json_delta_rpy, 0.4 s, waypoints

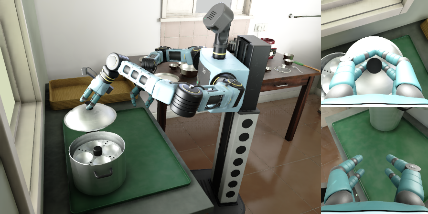R 421 5 153, 22 71 -67, 95 -30 0, 50, tips 19 -33 131, 19 33 131, -19 33 131, -19 -33 131. L 655 181 260, 62 -7 -78, -10 -100 0, 0, tips 19 9 127, 19 -4 125, -19 -20 130, -19 19 130. Base. Camera 490 1137 767, -13 -86 -49, -99 12 4

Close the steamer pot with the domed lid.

{"right": {"position": {"x": -0.2, "y": 0.1, "z": -0.1}, "rotation": {"roll": -0.1, "pitch": 0.0, "yaw": 0.0}, "thumb": {"thumb_x": 0.0, "thumb_y": -0.1, "thumb_z": 0.0}, "index": {"index_x": 0.0, "index_y": -0.3, "index_z": 0.4}, "middle": {"middle_x": 0.0, "middle_y": -0.3, "middle_z": -0.4}, "ring": {"ring_x": 0.0, "ring_y": -0.4, "ring_z": 0.0}}, "left": {"position": {"x": -28.5, "y": 117.2, "z": -10.8}, "rotation": {"roll": 0.5, "pitch": 0.5, "yaw": 2.9}, "grip": 0.12, "thumb": {"thumb_x": 0.0, "thumb_y": 7.9, "thumb_z": 3.3}, "index": {"index_x": 0.0, "index_y": -11.2, "index_z": 4.2}, "middle": {"middle_x": 0.0, "middle_y": 3.5, "middle_z": -1.5}, "ring": {"ring_x": 0.0, "ring_y": -4.0, "ring_z": -1.5}}, "base": {"forward": 0.0, "left": -0.1, "turn_left": 0.0}}
